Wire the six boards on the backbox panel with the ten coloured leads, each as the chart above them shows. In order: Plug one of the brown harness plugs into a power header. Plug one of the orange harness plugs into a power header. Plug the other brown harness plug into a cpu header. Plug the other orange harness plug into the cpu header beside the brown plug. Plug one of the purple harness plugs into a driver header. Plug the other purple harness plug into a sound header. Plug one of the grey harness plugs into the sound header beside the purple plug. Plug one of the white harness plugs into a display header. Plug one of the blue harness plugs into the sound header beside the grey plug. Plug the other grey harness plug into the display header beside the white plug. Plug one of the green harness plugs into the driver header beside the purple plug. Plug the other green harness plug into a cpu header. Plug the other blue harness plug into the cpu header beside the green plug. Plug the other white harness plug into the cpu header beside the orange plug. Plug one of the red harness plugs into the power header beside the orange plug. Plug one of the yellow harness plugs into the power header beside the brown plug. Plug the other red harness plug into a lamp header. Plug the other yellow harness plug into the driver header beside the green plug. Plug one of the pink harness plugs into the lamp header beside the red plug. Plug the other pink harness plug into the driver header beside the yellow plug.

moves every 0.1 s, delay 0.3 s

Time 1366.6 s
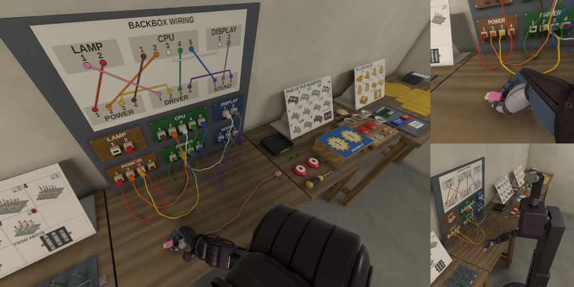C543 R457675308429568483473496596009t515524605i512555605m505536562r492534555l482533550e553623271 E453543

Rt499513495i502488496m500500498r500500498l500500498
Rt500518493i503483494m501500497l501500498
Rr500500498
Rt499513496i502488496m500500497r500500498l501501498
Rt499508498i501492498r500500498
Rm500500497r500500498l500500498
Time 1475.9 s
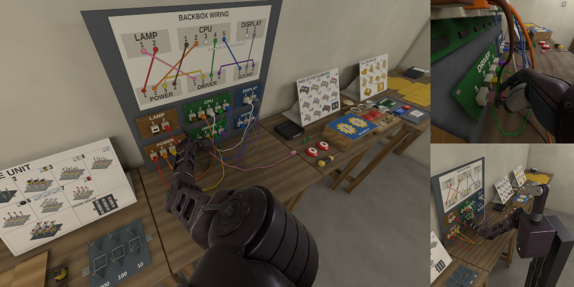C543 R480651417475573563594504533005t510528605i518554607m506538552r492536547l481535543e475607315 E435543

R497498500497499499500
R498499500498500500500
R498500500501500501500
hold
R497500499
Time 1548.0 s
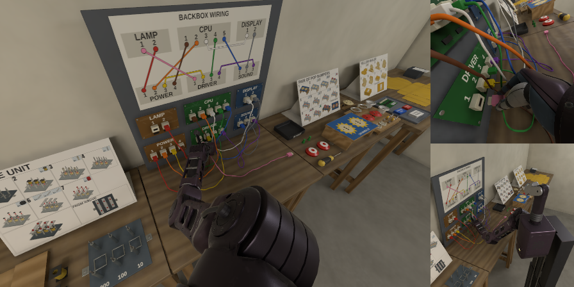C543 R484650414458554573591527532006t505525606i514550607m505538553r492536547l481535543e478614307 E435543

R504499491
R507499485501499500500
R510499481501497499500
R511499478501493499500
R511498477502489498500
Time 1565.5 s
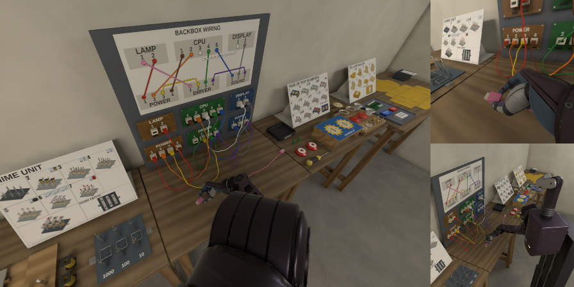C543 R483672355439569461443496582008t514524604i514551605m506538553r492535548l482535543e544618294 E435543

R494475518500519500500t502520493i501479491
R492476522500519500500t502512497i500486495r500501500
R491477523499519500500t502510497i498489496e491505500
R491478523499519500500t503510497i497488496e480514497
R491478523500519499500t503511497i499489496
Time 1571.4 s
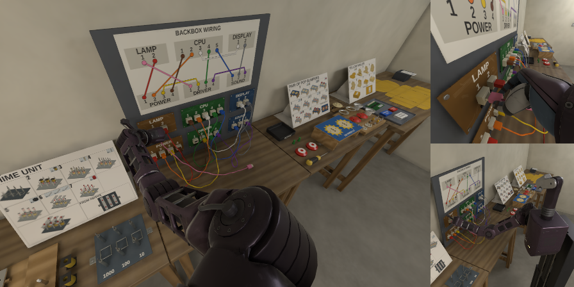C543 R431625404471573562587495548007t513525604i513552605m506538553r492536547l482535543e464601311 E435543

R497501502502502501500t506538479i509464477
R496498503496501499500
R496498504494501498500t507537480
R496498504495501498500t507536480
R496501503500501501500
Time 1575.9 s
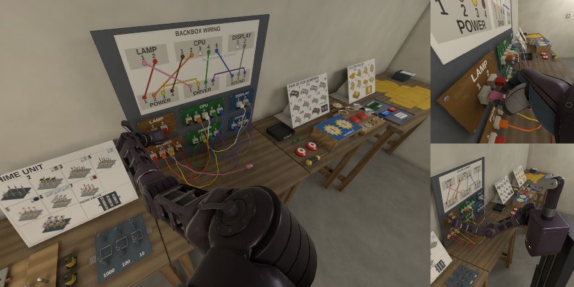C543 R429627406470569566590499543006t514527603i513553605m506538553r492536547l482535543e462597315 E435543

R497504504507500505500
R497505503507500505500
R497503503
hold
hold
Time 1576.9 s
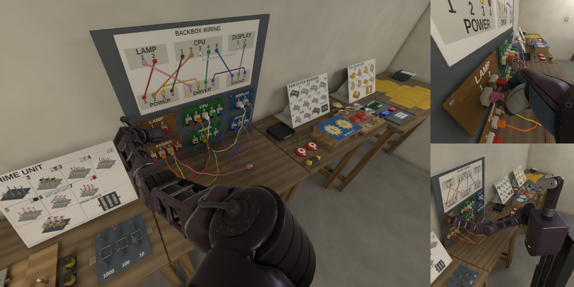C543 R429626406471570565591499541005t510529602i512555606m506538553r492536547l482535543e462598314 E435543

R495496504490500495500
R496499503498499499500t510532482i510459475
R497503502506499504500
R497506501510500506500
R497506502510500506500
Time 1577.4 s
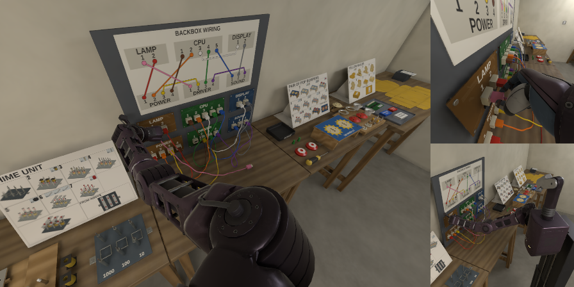C543 R429625406476578558591498541004t509530602i512555606m506538553r492536547l482535543e460591318 E435543

R497502503503500502500
R496499504495500497500
R496499505494500497500
hold
hold
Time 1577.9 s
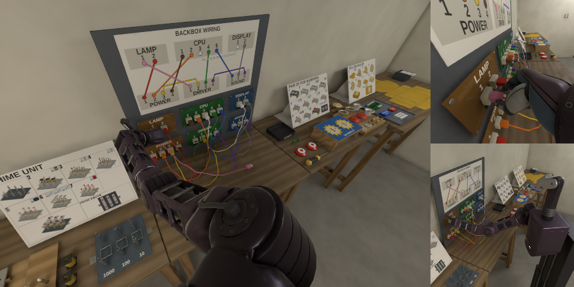C543 R429626406471570566591499541004t511530603i512555606m506538553r492536547l482535543e461595316 E435543

R498500501t508525488i507467484
R500499498500500501500t503509497i502488497
R500499498t500499500i500501500
R500499498t499498500i500504500
R502498495t500496500i500505500
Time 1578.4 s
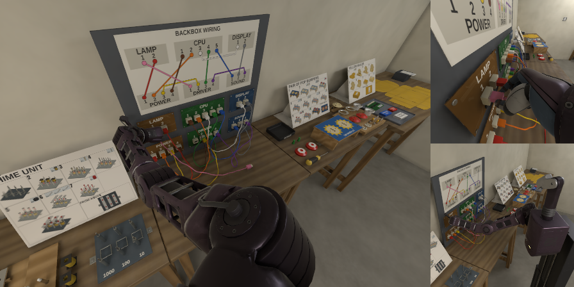C543 R429626405472573563591500540005t512529603i512555606m506538553r492536547l482535543e461595315 E435543

R504496491t501492501i500505500m500499504r500498502l500499503
R508493485i500503499m500498506r500497503
R511492480t501495501i500500499m500499507r500498506l500498505
R511492481m500500505l500500503
R509493484i500499500m500500504r500500503l500500502e499511484
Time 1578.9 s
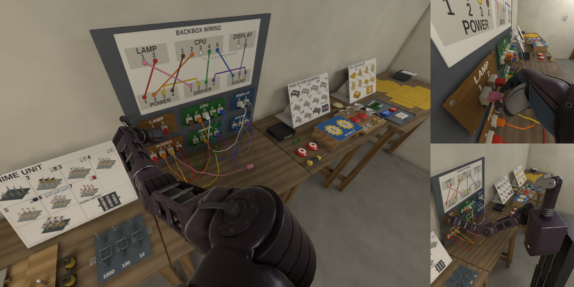C543 R430625403472573563591500541014t511523603i512561606m506537555r492535548l482534544e462600310 E435543

R506496491t501499500r500500502l501500501e497505489
R502498496r500500502
Rl500500501
Rl500500501
Rr500500501
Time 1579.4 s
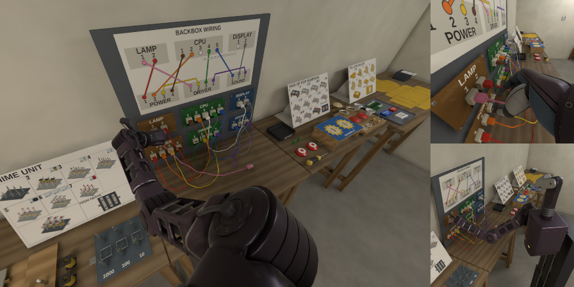C543 R435622396472573563591500541017t512519604i512561605m506536562r492534554l482533548e462605303 E435543

hold
R501499498
R504498496500498498500l500500501
R509498492500496496500e502507490
R516497486499492493500e504513481
R522497481498489490500
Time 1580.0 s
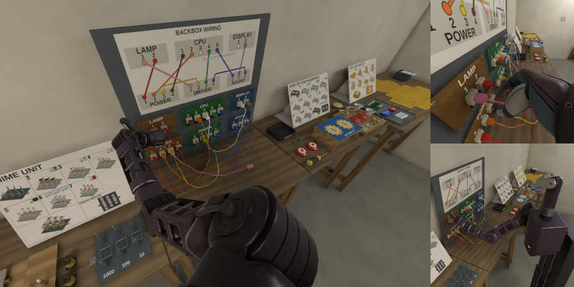C543 R435622396472573562591499541017t513519604i512561605m506536562r492534555l482533550e463606303 E435543

R525496479498488489500
R526496478498487488500
R527496478498487488500e524521486
R527496479498487488500e527519489
R527497484498487488500e524515491
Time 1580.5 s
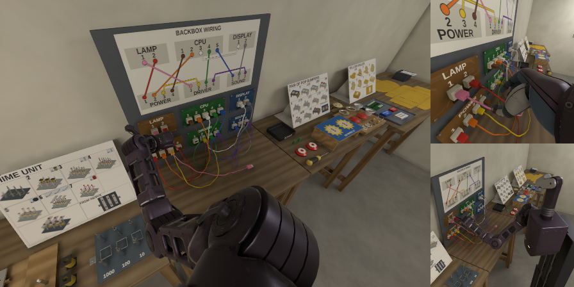C543 R446621386474580554580486559017t513518604i512561605m506536562r492534556l482533550e469615292 E435543

R529498491497486488500e517510492
R532499501497486488500e516507499
R534500509498487488500
R536501514498487488500
R536501515497487488500
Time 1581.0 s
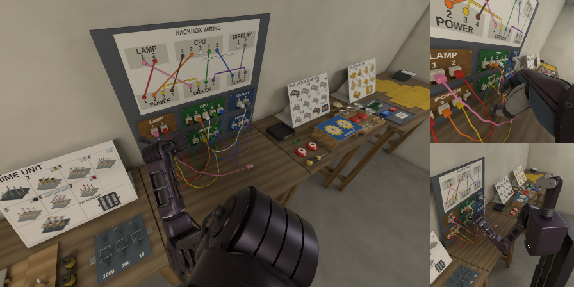C543 R462620380480587545558474577017t513518604i512561605m506536562r492534556l482533550e480623288 E435543

R536501515497487488500
R536500514498486488500
R536500514498486488500e549498521
R535501514498487488500e550495520
R535501514498487489500
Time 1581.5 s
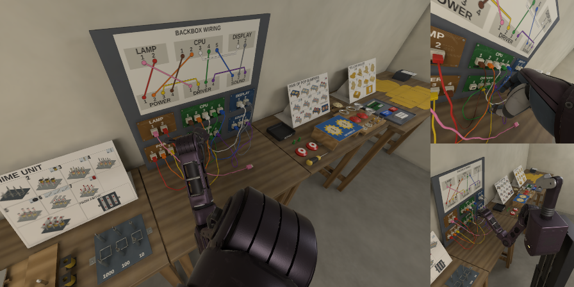C543 R481621388490592537530468590017t513518604i512561605m506536562r492534556l482533550e499625297 E435543

R535501515497487489500
R534500514498487489500
R531500513498488489500
R524500509498491492500
R515500506499494495500
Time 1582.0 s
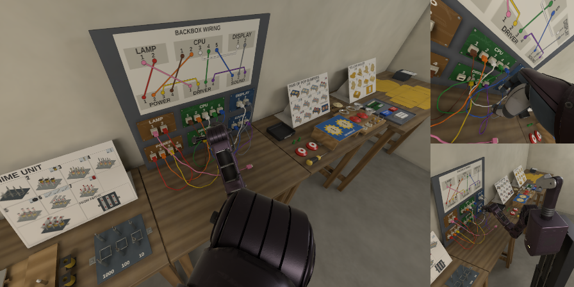C543 R501621396502595531500469595017t513518604i512561605m506536562r492534556l482533550e523620306 E435543

R506500502
hold
hold
hold
hold
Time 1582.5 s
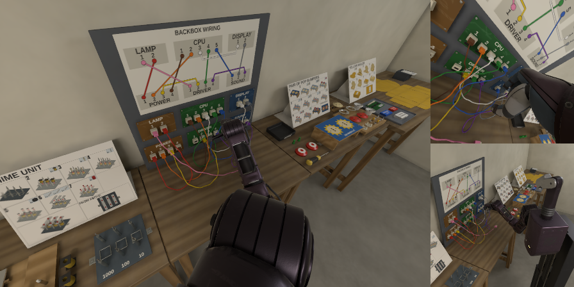C543 R508622399507595530488471595017t513518604i512561605m506536562r492534556l482533550e531617308 E435543

R499500500
R498500500
R498500499
hold
hold
hold
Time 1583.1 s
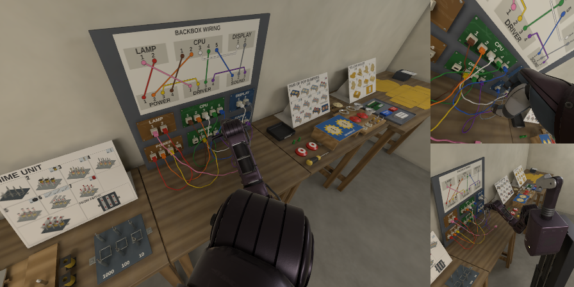C543 R508622399507595530488471595017t513518604i512561605m506536562r492534556l482533550e530617308 E435543

hold
R500498500501500499500e490503500
R501496501e474507499
Re461509499
R498500499e456508499
R497503497499500500500e462505499
Re478501500
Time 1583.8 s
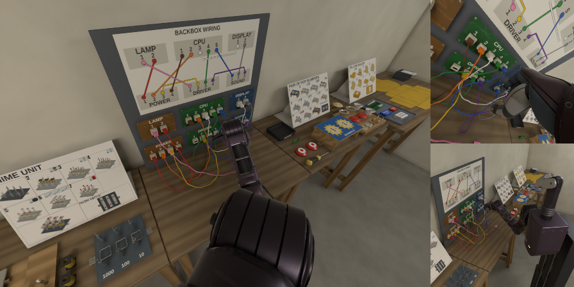C543 R509621400507595531488470595017t513518604i512561605m506536562r492534556l482533550e521620308 E435543

hold
R500500499
hold
hold
B500498498
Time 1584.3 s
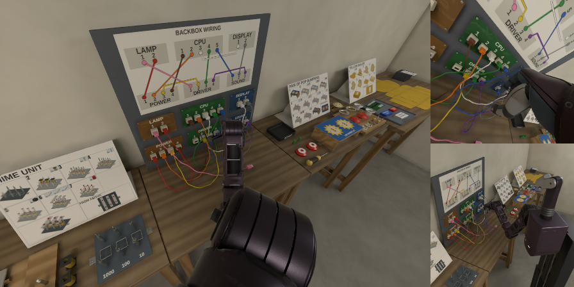C543 R508622399507595530488471595017t513518604i512561605m506536562r492534556l482533550e510621307 E435543

B498489491
B496477481
R503501502499500500500 B494465472
B493458467
B492457467
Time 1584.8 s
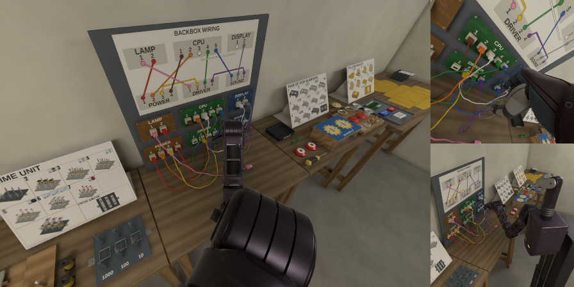C543 R509621400507595530488471595017t513518604i512561605m506536562r492534556l482533550e514621310 E435543

B493462470
B495472477
B497485487
B501492491
B507486482
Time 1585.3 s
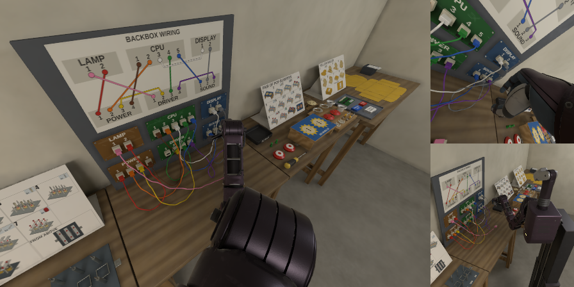C543 R508622398507595529488472595017t513518604i512561605m506536562r492534556l482533550e509621305 E435543

B512474467
B515465457
B515464457
B512472466
B505486483
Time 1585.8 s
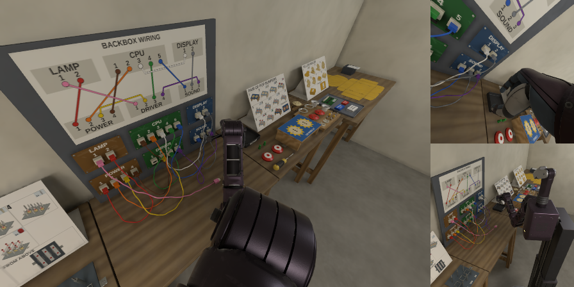C543 R509621401508595530488471595017t513518604i512561605m506536562r492534556l482533550e513621313 E435543

hold
hold
hold
hold
hold
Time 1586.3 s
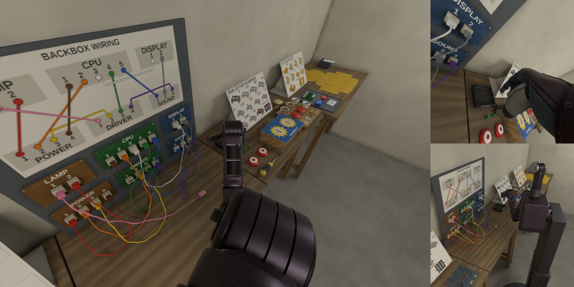C543 R508622398507595530488471595017t513518604i512561605m506536562r492534556l482533550e510621306 E435543

hold
hold
hold
hold
hold
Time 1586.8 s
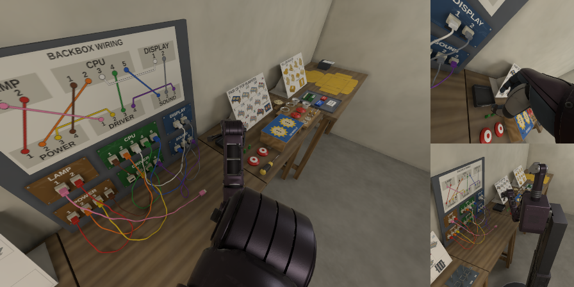C543 R508622399507595529488472595017t513518604i512561605m506536562r492534556l482533550e510621307 E435543

R500501500
R499505499e500506501
R499513498e500514501
R499520499e500520500
R500525500e501522499
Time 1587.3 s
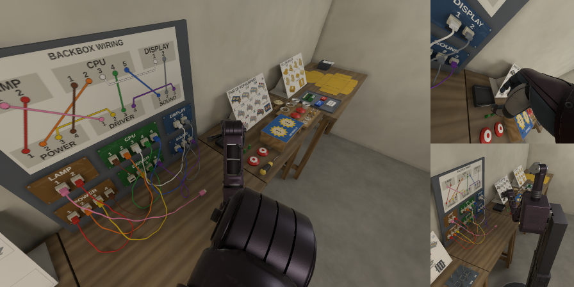C543 R508622399507595529488472595017t513518604i512561605m506536562r492534556l482533550e510622307 E435543

R500525499e501522499
R499523499e500522499
R499520499e500521500
R499520499e500521501
R500520499e500521501
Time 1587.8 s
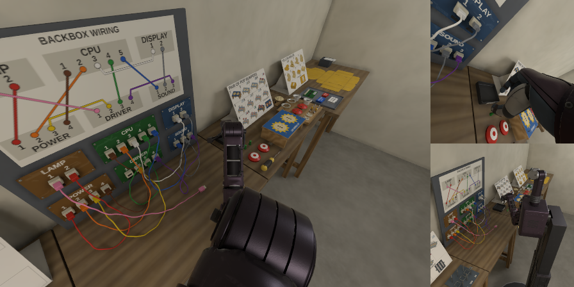C543 R508624399507595529488472595017t513518604i512561605m506536562r492534556l482533550e510623306 E435543

R500519499e500521501
R499516499e501520503
R499509499e501514503
hold
hold
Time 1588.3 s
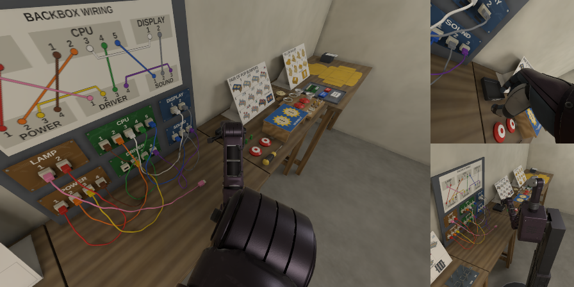C543 R508623399507595529488471595017t513518604i512561605m506536562r492534556l482533550e510622307 E435543

hold
hold
hold
E508500
E532500
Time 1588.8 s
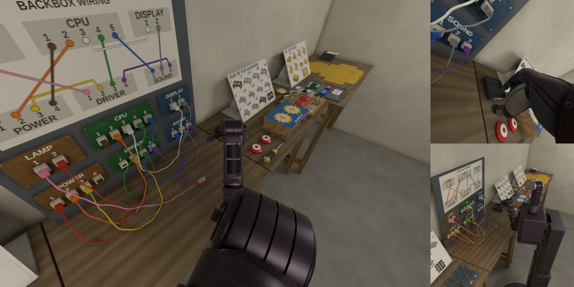C543 R508622399507595530488471595017t513518604i512561605m506536562r492534556l482533550e510621307 E435543

E563500
E588500
E594500
E579500
hold
hold
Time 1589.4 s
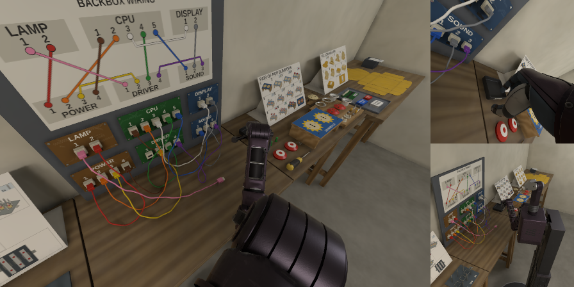C543 R551622391515595527513471595017t513518604i512561605m506536562r492534556l482533550e529621301 E450543

hold
hold
hold
hold
hold
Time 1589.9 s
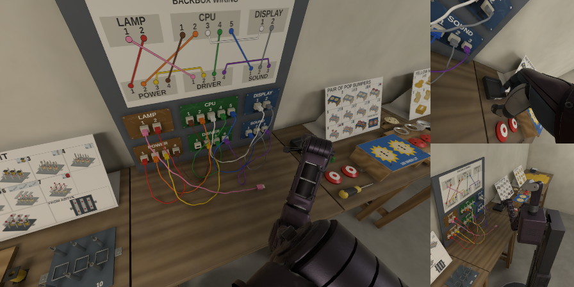C543 R585622375520595523534471590017t513518604i512561605m506536562r492534556l482533550e544621292 E463543

R494502497499498499500
R487504494497495497500
R477507491495492494500
R470510488494489492500
R465512486493487491500
R464512486492486491500
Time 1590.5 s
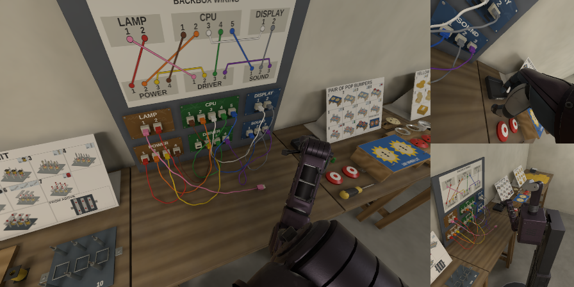C543 R580624373523595520527474593017t513518604i512561605m506536562r492534556l482533550e543623289 E463543

R464512485492486491500
R464514485492486491500
R466517487493487491500
R470521489493488492500e509502482
R475530490493489493500e512501481
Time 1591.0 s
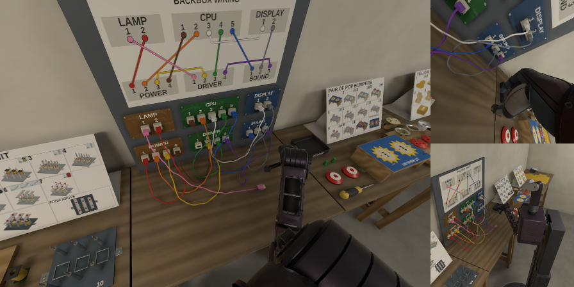C543 R561631365535592514499485599017t513518604i512561605m506536562r492534556l482533550e540627279 E463543

R482536492494490494500e512501483
R488531495496493496500e513499488
R493520497498496497500e511498493
R496510499
R498503500500499500500
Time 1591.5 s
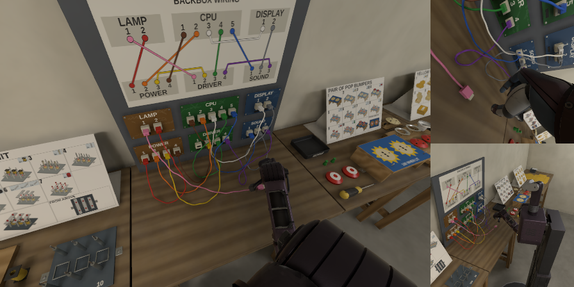C543 R550646361545589512479497598017t513518604i512561605m506536562r492534556l482533550e545627270 E463543

hold
hold
R497503499501500497500
R494508498502500493500
R489514497503499489500e495502492
